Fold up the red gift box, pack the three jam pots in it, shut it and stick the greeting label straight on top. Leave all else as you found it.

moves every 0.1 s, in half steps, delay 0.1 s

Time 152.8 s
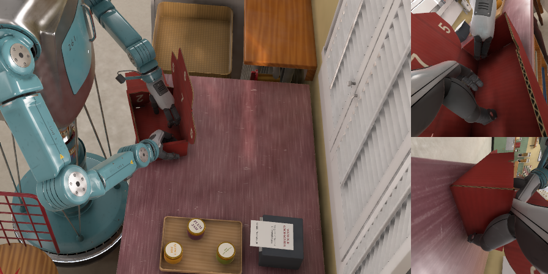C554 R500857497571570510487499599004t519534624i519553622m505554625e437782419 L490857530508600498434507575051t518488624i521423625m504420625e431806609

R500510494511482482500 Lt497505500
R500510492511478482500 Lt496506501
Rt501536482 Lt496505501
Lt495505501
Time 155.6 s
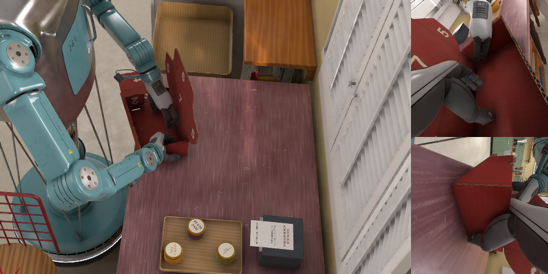C554 R500856497568570520475497597004t519534624i521552622m506553624e443777418 L488850529507600498435506576060t515490625i521416625m502414626e430806610

R502502508503524497500 L477416513490488516500m502501500
R505500509503528497500t501534483m499488494 L482428522486484523500t499501500
R505500509501530498500 L489442539480480529500
R507500508501532496500 L499460561471478534500m500501499
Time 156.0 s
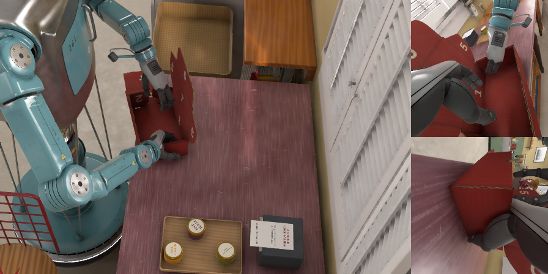C554 R501856498570571509491496600004t518534624i521552622m504554624e435785420 L483833532495599490428504569061t515491624i521416625m504415626e429805614

R505500509501532496500 L510478581462478534500
R505500509501530498500 L520494601455476532500
R507500508501526498500t501523491i499492496m502492496 L527506609451476531500
R506500505501518496500t501506498i500498499m501498499 L532512605451474531500e462450568
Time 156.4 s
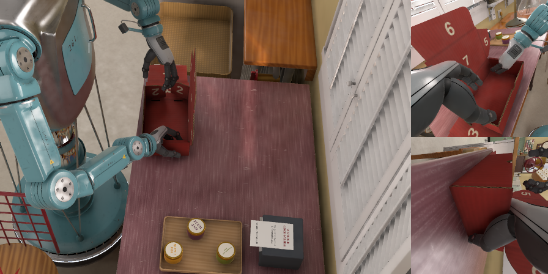C554 R502856499570571494512496599004t517534624i521552622m502553624e426794426 L484829549476589460416503555060t515491624i521416625m504416625e422795633

R502498501501506496500t500499500i500501500m500501500 L535518594450472530500e466472533
R501492498502494493500t500499500i501502500m499501500 L535526575449472524500e471500500
R501486496503488489500t500499499i500502500m499502500 L536534556451472519500e479522473
R500480494503484489500t500499499i500503500m499502500 L535540533453470516500
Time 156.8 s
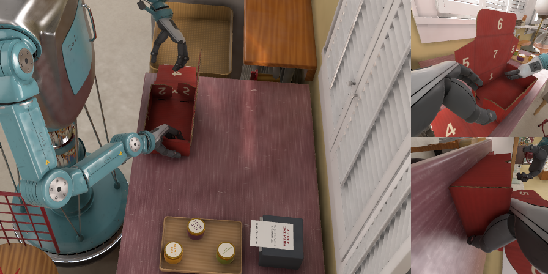C554 R502855499572569494514495599009t518531625i521554622m502555625e424794425 L492832567473563427407502536060t515491624i521416625m504416625e416794634

R494472495501488496500t499495500i500509502m500510500 L537544518455470516500
R483456499498496509500t499490500i500517503m501515500 L537550512454470514500
R474438504499500525500t498497501i500511503m502508501 L534546509461474510500
R473424508507498544500t499499500i500507501m502504500 L518528503479484506500
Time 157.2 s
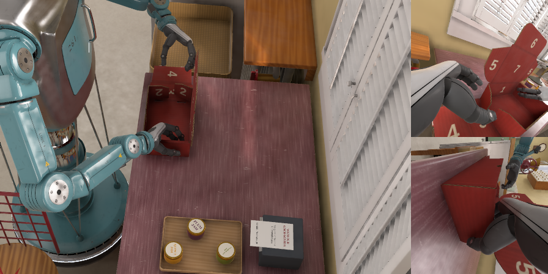C554 R500848498571570498508495600027t517524624i521566624m502567625e429786418 L500841570486531406401501515060t515491624i521416625m504416625e417803620

R476424518513498557500t499501500m501500500 L506508500
R487446548515506562500i500499500 L501502502500500500500
R498478576512514561500t499500500
R503514580509514550500 L500500500
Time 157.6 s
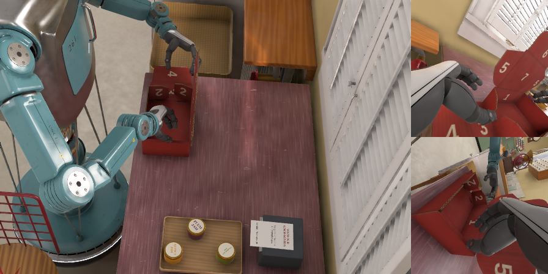C554 R495836505539592504514490599028t516525624i521569625m504568625e447774419 L502843571490525404401500511060t515491624i521416625m504416625e418803618

R504544563507512536500
R502572535506506519500
R502586514
R501576502500500500500
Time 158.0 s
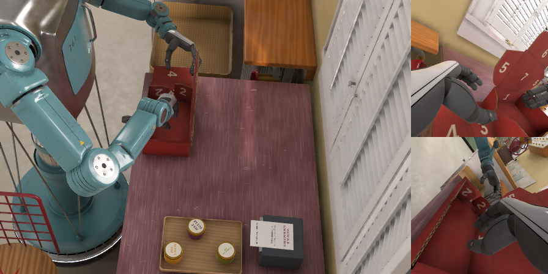C554 R494847517517598506522490597028t515525624i521568625m504568625e453780430 L502842571490526404401500511060t515491624i521416625m504416625e418803619

R502554501i500501500
R501540502
R500530500
hold
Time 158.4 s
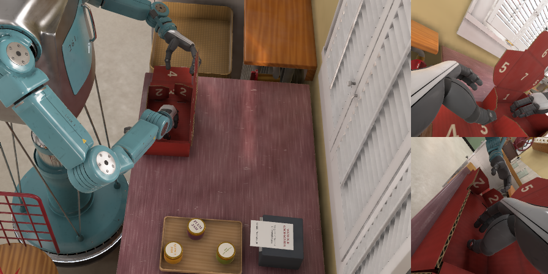C554 R495857517518598506523490597027t514526624i521568625m504568625e453782433 L501842571490526404401500511060t515491624i521416625m504416625e418803619

R497522497t502498501
Rt504496502
Rt505495502
R496520495t506494502 Lt500501500i500499500m500499500
